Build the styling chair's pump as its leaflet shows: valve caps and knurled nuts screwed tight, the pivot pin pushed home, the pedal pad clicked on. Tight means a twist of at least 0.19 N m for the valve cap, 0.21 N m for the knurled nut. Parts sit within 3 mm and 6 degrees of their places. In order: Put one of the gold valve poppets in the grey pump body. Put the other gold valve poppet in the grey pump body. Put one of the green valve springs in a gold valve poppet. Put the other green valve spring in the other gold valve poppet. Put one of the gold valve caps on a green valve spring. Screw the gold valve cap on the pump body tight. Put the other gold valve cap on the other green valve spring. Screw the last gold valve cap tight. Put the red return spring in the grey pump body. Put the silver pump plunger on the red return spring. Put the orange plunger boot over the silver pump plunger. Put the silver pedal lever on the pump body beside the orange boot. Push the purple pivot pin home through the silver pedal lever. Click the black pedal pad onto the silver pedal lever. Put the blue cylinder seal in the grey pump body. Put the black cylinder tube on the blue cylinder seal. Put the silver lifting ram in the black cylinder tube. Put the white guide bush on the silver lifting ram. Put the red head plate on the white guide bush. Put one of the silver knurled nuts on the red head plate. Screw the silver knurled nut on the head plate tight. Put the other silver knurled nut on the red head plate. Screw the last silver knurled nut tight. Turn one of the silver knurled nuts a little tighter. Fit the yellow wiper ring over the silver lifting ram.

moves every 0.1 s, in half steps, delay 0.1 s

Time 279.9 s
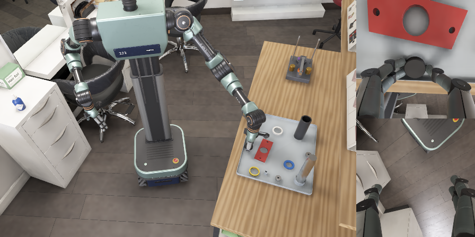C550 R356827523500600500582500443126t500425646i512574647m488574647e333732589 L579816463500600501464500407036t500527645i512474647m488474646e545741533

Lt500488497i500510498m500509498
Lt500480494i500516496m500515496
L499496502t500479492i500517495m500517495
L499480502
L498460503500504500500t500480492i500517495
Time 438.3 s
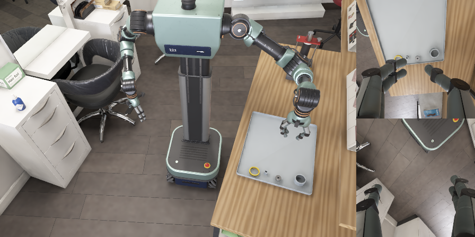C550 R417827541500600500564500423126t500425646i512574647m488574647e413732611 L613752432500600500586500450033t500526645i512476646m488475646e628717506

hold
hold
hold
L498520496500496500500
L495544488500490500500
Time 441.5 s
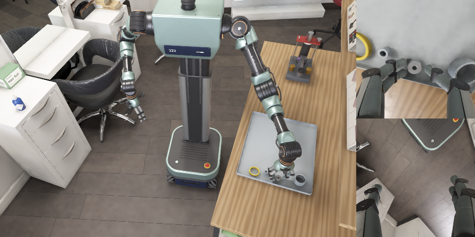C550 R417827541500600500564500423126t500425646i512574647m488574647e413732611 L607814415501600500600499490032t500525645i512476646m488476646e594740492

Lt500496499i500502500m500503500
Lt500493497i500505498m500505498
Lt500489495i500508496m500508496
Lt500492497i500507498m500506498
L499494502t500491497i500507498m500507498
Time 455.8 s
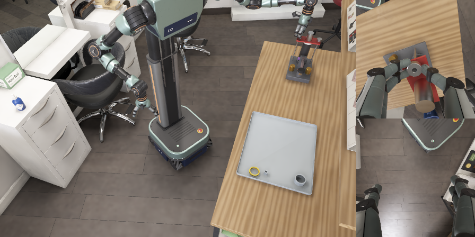C550 R433827535500600500600500496126t500425646i512574647m488574647e377732579 L679763633500600500577500564017t500518645i512483646m488482646e605714658

L497496498501590498500t500495498i500503499m500503499
L497496498501548498500t500499500i500501500m500501500
L496496500500492500500t500502500i500499500m500499500
L496496500500436500500t500503500i500497500m500497500
L496498500500400500500t500503500i500496500m500496500
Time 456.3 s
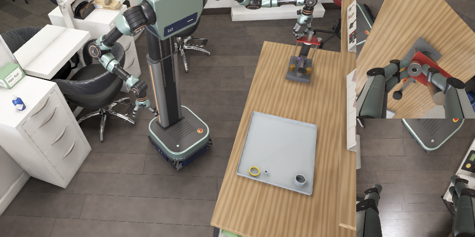C550 R432827535500600500600500496126t500425646i512574647m488574647e377732579 L679763633500600500595500530021t500520646i512482646m488482646e605714658

L496498502500390500500t500503500i500496500
L495498504500390500500i500498500
L495496504500386500500t500502500i500499500
L495496501500386500500t500495500i500504500m500504500
L496498500500386500500
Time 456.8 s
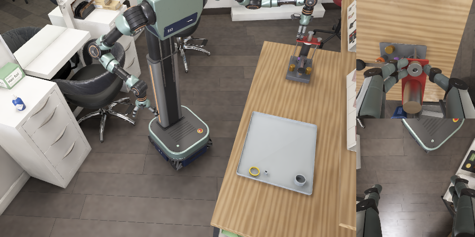C550 R432827535500600500600500496126t500425646i512574647m488574647e377732579 L679763633499600500524500597028t500523646i512478646m488478646e604714658

L497498501500394500500m500504500
L497498501500434500500i500504500m500499500
L497496501499482497500t500500499i500501500m500499500
L497496501499540497500t500494498i500503499m500503499
L497498501500588500500t500489496i500506498m500508498
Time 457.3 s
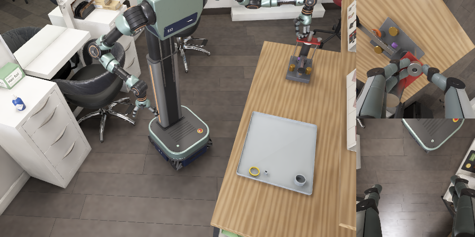C550 R432827535500600500600500496126t500425646i512574647m488574647e377732579 L679763633500600500469500595021t500520646i512482647m488480646e604714659

L500498500500610500500
L500498500500614500500i500506498
L498498499500612500500t500490497i500507498m500508498
L498498499502612501500t500488495i500508497m500509497
L498498496502614501500
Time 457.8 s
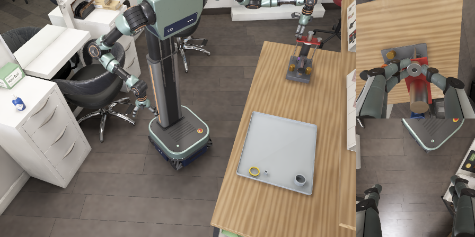C550 R432827535500600500600500496126t500425646i512574647m488574647e377732579 L679763633500600500564500577017t500517645i512483646m488482646e604714659

L498498496500612500500
L497496498498582499500t500494498i500503499m500504499
L497496498500540500500t500501500i500499500m500499500
L496496500500482500500t500502500i500498500m500498500
L496496500500426500500t500503500i500497500m500497500
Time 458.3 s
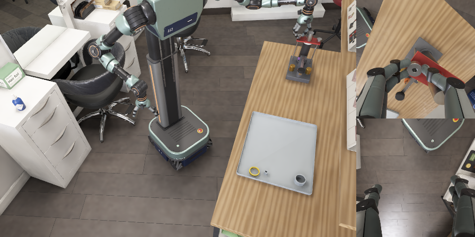C550 R432827535500600500600500496126t500425646i512574647m488574647e377732579 L679763633499600500598500520019t500519645i512483646m488481646e605714658

L496498502501394498500t500503500i500496500m500496500
L496498502501386498500t500503500i500496500
L496496502500388500500
L496496502498388499500t500502500
L495498501498386499500t500495500i500503500m500504500
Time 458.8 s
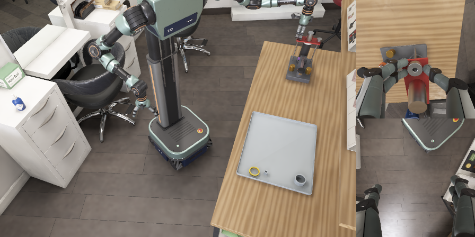C550 R432827535500600500600500496126t500425646i512574647m488574647e377732579 L679763633499600500540500592028t500523645i512478646m488478646e604714658

L495498501500384500500t500495500
L496498500500402500500t500495500
L497496501500442500500t500495500i500503501m500499500
L497496501t500500499i500503501
Lt500499499i500499500m500501500
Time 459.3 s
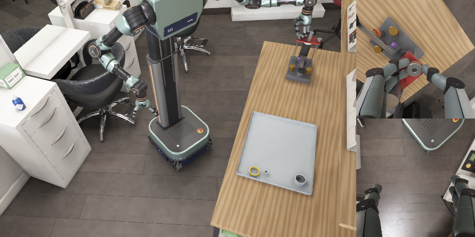C550 R432827535500600500600500496126t500425646i512574647m488574647e377732579 L679763633500600500463500593021t500519646i512481647m488480646e604714659

Lt500494498i500503498m500505499
Lt500492498i500504498m500507499
L497498501500514500500t500493498m500504499
L498498499500556500500t500493498i500505499m500505499
L500498500500594500500t500492497i500506498m500506498
L500498500500610500500
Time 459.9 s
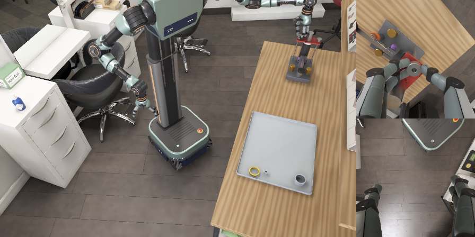C550 R432827535500600500600500496126t500425646i512574647m488574647e377732579 L679763633500600500481500598018t500518645i512482646m488481646e604714659

L498498499500614500500t500490496i500506498m500507498
L498498499500614500500t500488496i500507498m500508498
L499498497500614500500t500488495m500508497
L498498496500614500500t500487495i500508497m500509497
L497498498500610500500t500489496i500507498m500508498
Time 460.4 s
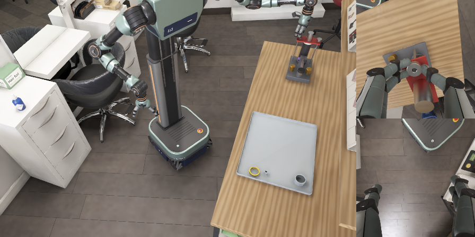C550 R433827535500600500600500496126t500425646i512574647m488574647e377732579 L679763633500600500575500566017t500517645i512483646m488482646e605714658

L497498498500576500500t500496498i500503499m500503499
Lt500501500i500499500m500499500
L496496500500470500500t500502500i500498500m500498500
L496496500500418500500t500502500i500496500m500496500
L496498500500392500500t500503500i500495500m500495500
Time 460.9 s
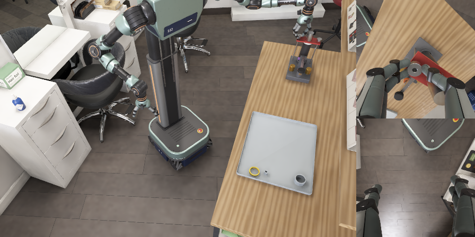C550 R432827535500600500600500496126t500425646i512574647m488574647e377732579 L679763633500600500596500527020t500520645i512482646m488481646e605714658

L496498502500388500500i500497500m500497500
L495496504501386498500t500502499i500499500
L495496504501386498500t500502500
L495496501498386499500t500496500i500503501m500504500
L496498500498386499500t500496501
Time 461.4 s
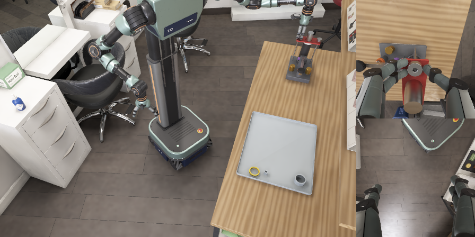C550 R432827535500600500600500496126t500425646i512574647m488574647e377732579 L679763633500600501527499596028t500523645i512478646m488478646e604714659

L497498501500408500500t500496500i500504500
L497498501500452500500t500495500i500505500m500504500
L497496501500510500500t500499500i500505500m500504500
L497496501500566500500i500501500m500499500
L497498501500600500500t500495498i500504498m500503499
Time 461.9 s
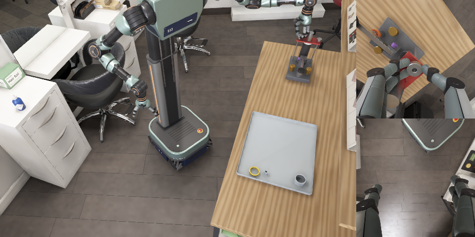C550 R432827535500600500600500496126t500425646i512574647m488574647e377732579 L679763633500600500470500595020t500519646i512481647m488482647e604714659

L499498502500610500500t500489496i500506497m500506498
L500498500500610500500t500486495i500508497m500511497
L498498499500612500500t500487495m500511496
L499496497500614500500t500487495i500508497m500511496
L499496497500614500500
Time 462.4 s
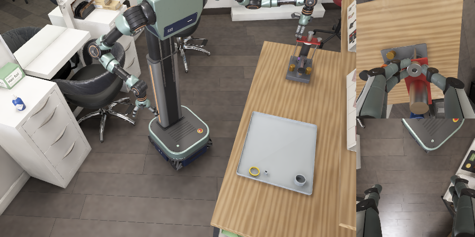C550 R432827535500600500600500496126t500425646i512574647m488574647e377732579 L679763633500600500563500578018t500518645i512484646m488481646e604714658

L498496496500606500500t500490496i500506498m500508497
L497496498500564500500t500497499i500502500m500503500
L497496498500516500500t500501500i500499500m500499500
L496496500501456498500t500502500i500498500m500498500
L496498500501412498500t500503500i500496500m500497500
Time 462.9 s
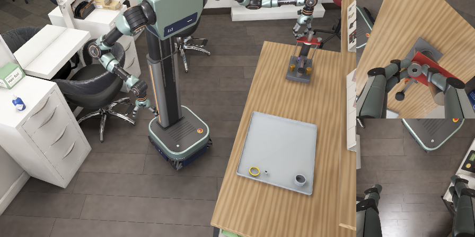C550 R433827535500600500600500496126t500425646i512574647m488574647e377732579 L679763633499600500598501520019t500519646i512483646m488481647e605714658

L496498502500392500500t500504500i500495500m500495500
L496498502498386499500t500505500i500495500m500497500
L496496502498390499500
L496496502500388500500t500498500i500501501m500502500
L496498502500386500500t500494500i500504501m500505500
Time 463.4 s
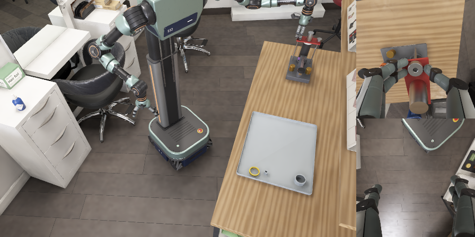C550 R432827535500600500600500496126t500425646i512574647m488574647e377732579 L679763633500600500542500591030t500525646i512477646m488477647e604714659

L496498500500386500500i500504500
L496498500500416500500t500494500i500506500m500505500
L496496500500460500500t500495500i500506500m500502500
Lt500495498i500503499m500503499
Lt500492497i500504498m500506498
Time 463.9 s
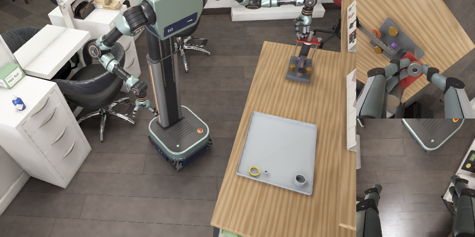C550 R432827535500600500600500496126t500425646i512574647m488574647e377732579 L679763633500600500465500594020t500519646i512483647m488481647e604714659

L497498501t500491496i500506497m500508497
L497498501500530500500t500490496i500507497m500509497
L497496501500574500500i500507498
L498496499500604500500m500508498
L498496499500610500500
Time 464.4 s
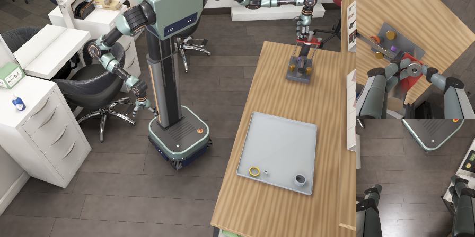C550 R433827535500600500600500496126t500425646i512574647m488574647e377732579 L679763633499600500489500599017t500517645i512483646m488482646e604714659

L498496499500612500500t500490496i500507498m500508498
L498496499500612500500t500488495i500508497m500509497
L498496499500612500500t500487495i500509497m500510497
L498496499500614500500
L497496498500598500500t500491497i500506498m500507498
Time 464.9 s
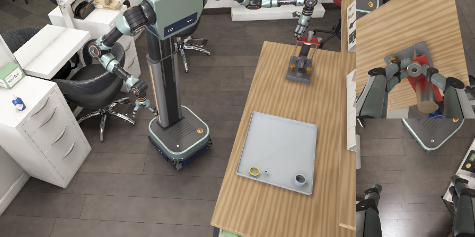C550 R433827535500600500600500496126t500425646i512574647m488574647e377732579 L679763633499600500580500560017t500518645i512484646m488482646e605714658

L497496498500558500500t500498500i500501500m500501500
L496496500500506500500t500501500i500499500m500499500
L496496500501446498500t500502500i500497500m500497500
L497496501501406498500t500503500i500496500m500496500
L496498502498390499500t500504499i500495500m500495500
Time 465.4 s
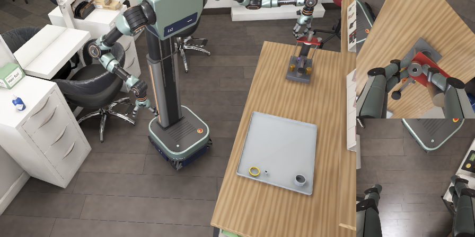C550 R432827535500600500600500496126t500425646i512574647m488574647e377732579 L679763632500600501594500535021t500520646i512482647m488481647e605714658

L496498502498390499500t500504499i500495500
L495498504500386500500i500497500
L495498501500388500500t500496500i500504500m500504500
L495498501500388500500t500496500m500505500
L497496501500392500500t500496500i500505500m500505500
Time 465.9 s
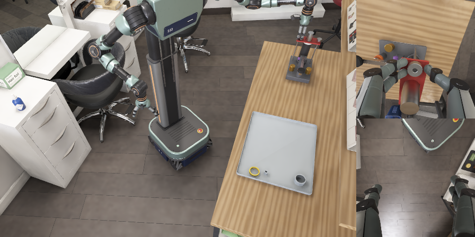C550 R432827535500600500600500496126t500425646i512574647m488574647e377732579 L679763633500600500517500598029t500524645i512477647m488477647e604714659

L497496501500424500500t500496500i500505500m500505500
Lt500496500i500505500m500501500
L497498501500530500500t500499500i500501500m500501500
L499498502500580500500t500495498i500504498m500505498
L499498502500608500500t500491496i500508497m500509497
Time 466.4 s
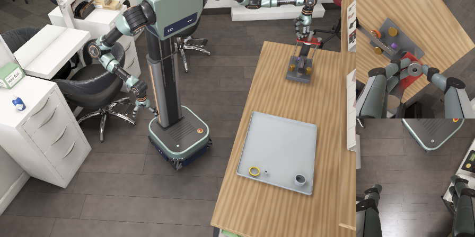C550 R432827535500600500600500496126t500425646i512574647m488574647e377732579 L679763633499600500473500596020t500519646i512483647m488481647e604714659

L497498501500614500500t500489496i500508497m500510497
L497496501500612500500t500491497m500508498
L498496499500612500500t500490496m500509497
L498496499500614500500t500491496m500508497
L498496499500614500500t500490496i500508497m500509497
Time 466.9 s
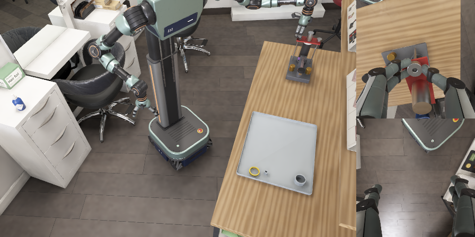C550 R433827535500600500600500496126t500425646i512574647m488574647e377732579 L679763633499600500568500573017t500518645i512484646m488483647e604714658

L498496499500592500500t500494498i500504498m500505498
L498496499500548500500t500499500i500501500m500501500
L497496501500494500500t500501500i500498500m500498500
L497496501499438497500t500503500i500497500m500497500
L496498502499400497500t500504500i500496500m500496500
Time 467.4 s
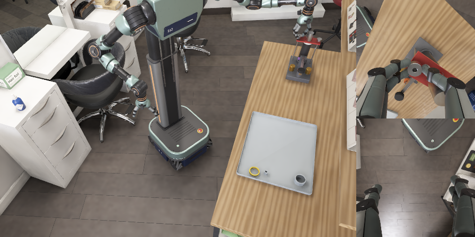C550 R432827535500600500600500496126t500425646i512574647m488574647e377732579 L679763632499600500597501523020t500519645i512483646m488482647e605714657

L496498502500386500500t500504500i500496500m500496500
L496498502500388500500
L496498500500386500500i500497500m500498500
L495496501500388500500t500496500i500505500m500505500
L495496501500386500500i500505500
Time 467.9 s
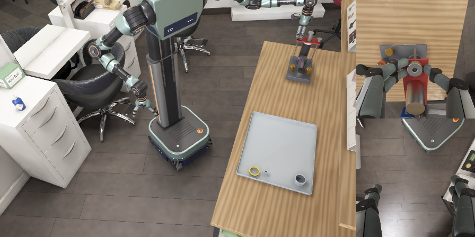C550 R432827535500600500600500496126t500425646i512574647m488574647e377732579 L679763633500600500534500594029t500524645i512478647m488477647e604714658

L495498501500394500500
L497498501498434499500t500496500i500505500m500501500
L497498501498474499500t500496500
L497496501500496500500t500499500i500501500m500503499
Lt500494498i500505498m500507498
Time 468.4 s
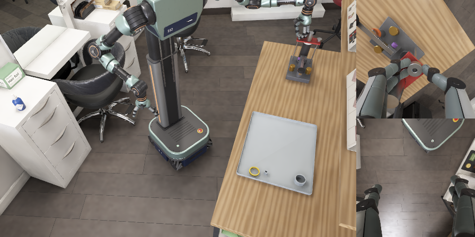C550 R432827535500600500600500496126t500425646i512574647m488574647e377732579 L679763633500600500463500593020t500519645i512483647m488481647e604714659

Lt500490495i500509496m500511496
L497498501500508500500t500492496i500507497m500508497
L499498502500546500500t500491497i500507498m500508498
L499496502500588500500m500507498
L499496502500610500500
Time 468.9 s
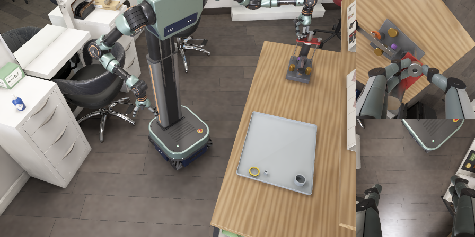C550 R432827535500600500600500496126t500425646i512574647m488574647e377732579 L679764633499600500477500597017t500519645i512484646m488483646e604714659

L499496502500614500500t500490497i500508498m500508498
L500496500500612500500t500489496i500509497m500509497
L498498499500614500500t500488495i500510496m500510497
L498498499500614500500
L498496499500612500500
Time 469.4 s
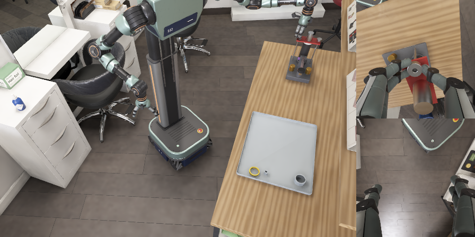C550 R432827535500600500600500496126t500425646i512574647m488574647e377732579 L679764633499600500572500569017t500518645i512484647m488483647e604714658

L498496499498586499500t500494498i500504499m500504499
L498496499498538499500t500501500i500499500m500499500
L497496501501482498500t500502500i500498500m500498500
L496498500501428498500t500503500i500497500m500497500
L496498500500398500500t500504500i500496500m500497500
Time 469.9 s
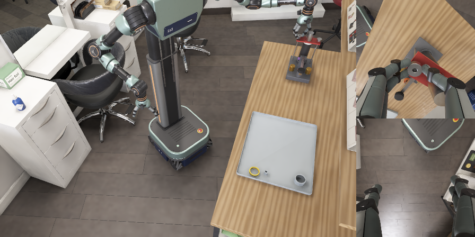C550 R432827535500600500600500496126t500425646i512574647m488574647e377732579 L679763633500600500597500525020t500520645i512483647m488481647e604714658

L496498502500388500500t500505500i500494500m500495500
L496498502500384500500
L496496502500388500500t500501500i500497500
L496496502500386500500t500494500i500505500m500506500
L495498501500388500500t500490500i500505500m500506500
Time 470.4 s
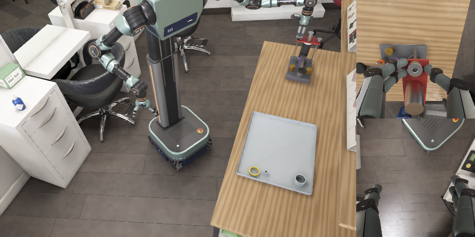C550 R432827535500600500600500496126t500425646i512574647m488574647e377732579 L679763633500600500530500595031t500525645i512477647m488477647e604714658

L496498500498400499500t500495500i500505500m500506500
L497498501498442499500t500495500i500505500m500501500
L497498501500494500500t500497499i500503499m500503499
L497496501500554500500t500493497i500505498m500506498
L498498499500596500500t500491496i500507497m500508497
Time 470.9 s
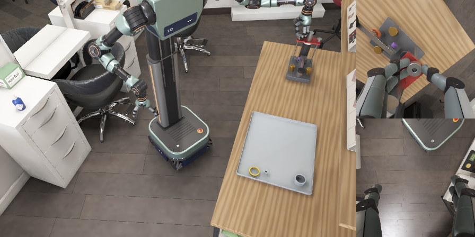C550 R432827535500600500600500496126t500425646i512574647m488574647e377732579 L679764633500600500468500595020t500519646i512481647m488481647e604714659

L500498500500610500500
L498496499500610500500t500490496i500507498m500509497
L498496499501612498500t500488496i500508498m500509497
L498496499501616498500t500490497i500506499m500508498
L498496499500616500500t500489496i500507498m500508497
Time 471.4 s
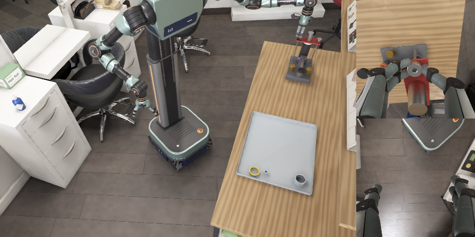C550 R433827535500600500600500496126t500425646i512574647m488574647e377732579 L679764633500600500559500581017t500518645i512484646m488483646e604714658

L497496498500608500500t500490497i500506498m500508498
L497496498500574500500t500496499i500503499m500503499
L497496498500528500500t500501500i500499500m500499500
L496496500500468500500t500502500i500498500m500498500
L496498500500418500500t500503500i500497500m500497500
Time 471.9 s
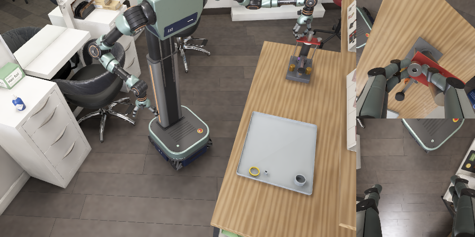C550 R433827535500600500600500496126t500425646i512574647m488574647e377732579 L679764633500600500598500518019t500519646i512483646m488482647e604714658

L496498502500392500500t500503500i500496500m500496500
L496498502500388500500t500504499i500495500m500496500
L496496502500386500500m500497500
L496496502500390500500t500502500m500498500
L496496502501390498500t500496500i500505500m500505500
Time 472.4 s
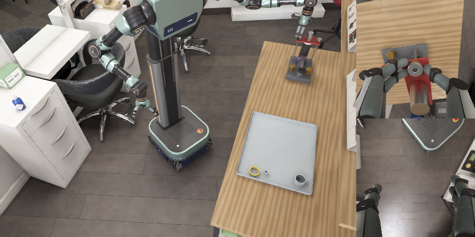C550 R432827535500600500600500496126t500425646i512574647m488574647e377732579 L679764633499600500545500589029t500524645i512477647m488478647e604714658

L495498501501386498500t500491500i500505500
L496498500500408500500t500495500i500505500
L497496501500452500500t500495500i500505500
L497496501498484499500t500499499i500501499m500502499
Lt500493497i500504498m500505498
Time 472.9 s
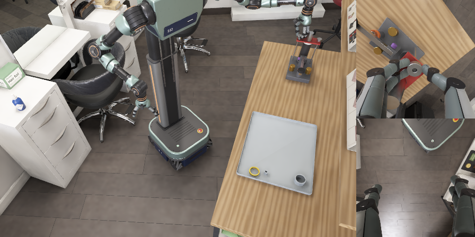C550 R432827535500600500600500496126t500425646i512574647m488574647e377732579 L679764633500600500466499594021t500519646i512481647m488481647e604714659

L497498501t500489496i500508497m500509497
L497498501500522500500t500491497i500507498m500507498
L498496499500566500500
L498496499500600500500m500507498
L498496499500612500500
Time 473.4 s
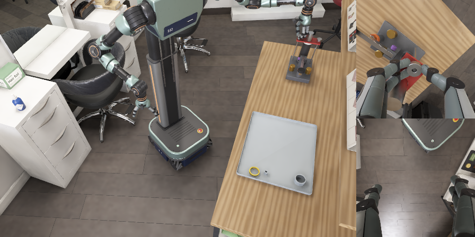C550 R432827535500600500600500496126t500425646i512574647m488574647e377732579 L679764633500600500485500599018t500518645i512482646m488482646e604714659

L498496499500612500500t500490496i500507497m500508497
L498496499500612500500t500488495i500508497m500509497
L498496499500614500500
L497496498501614498500
L497496498501606498500t500491497i500506498m500506498
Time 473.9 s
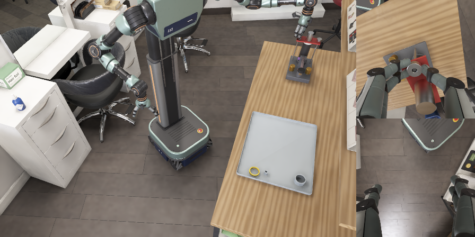C550 R433827535500600500600500496126t500425646i512574647m488574647e377732579 L679764633499600500577501564017t500517645i512483646m488483646e604714658

L497496498500564500500t500497499i500502499m500502499
L496496500500514500500t500501500i500499500m500499500
L496496500500456500500t500502500i500498500m500498500
L496496500500412500500t500503500i500496500m500496500
L496498502500394500500t500503500i500496500m500496500
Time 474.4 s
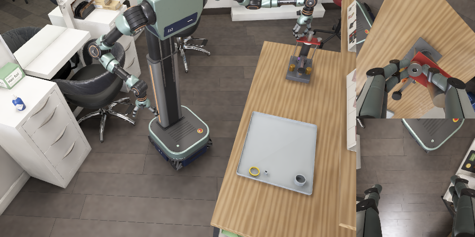C550 R432827535500600500600500496126t500425646i512574647m488574647e377732579 L679764632500600500595500532021t500520645i512481646m488482646e604714658

L495498504500388500500i500497500
L495496504500386500500m500498500
L496496502500386500500t500499500i500500501m500501500
L496498500500386500500t500495500i500504500m500504500
L496498500500386500500
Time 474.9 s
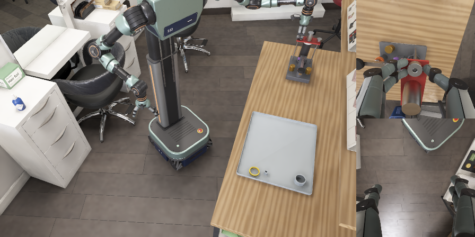C550 R432827535500600500600500496126t500425646i512574647m488574647e377732579 L679764633499600500522500597027t500523645i512478646m488478646e604714658

L496498500500414500500t500495500i500505500m500504500
L497496501500460500500t500501500i500504500m500505500
L497496501500518500500t500499500i500499500m500501500
L497498501500572500500t500493498i500503499m500504499
L499498502500604500500t500488495i500507497m500506497
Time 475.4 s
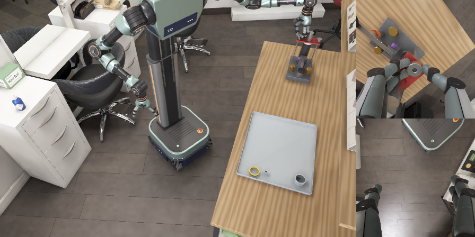C550 R432827535500600500600500496126t500425646i512574647m488574647e377732579 L679764633499600500471500596021t500520646i512481647m488482647e604714659

L497498501500612500500t500488495i500508497m500508497
L498496499500614500500t500491496i500506498m500506497
L498496499500614500500t500490496m500507497
L497496498500614500500t500489496i500507498m500509497
L497496498500612500500
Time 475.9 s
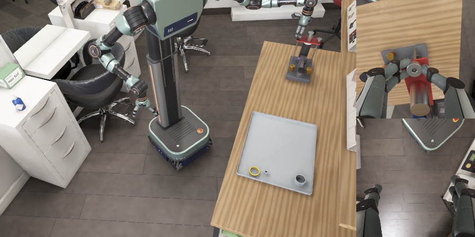C550 R433827535500600500600500496126t500425646i512574647m488574647e377732579 L679764633499600500566500575017t500517645i512483646m488482646e604714658

L497496498500600500500t500492497i500505498m500506498
L497496498498558499500t500498500i500501500m500501500
L496496500498506499500t500501500i500499500m500499500
L496496500501446498500t500502500i500497500m500497500
L496496502501406498500t500503499i500496500m500496500
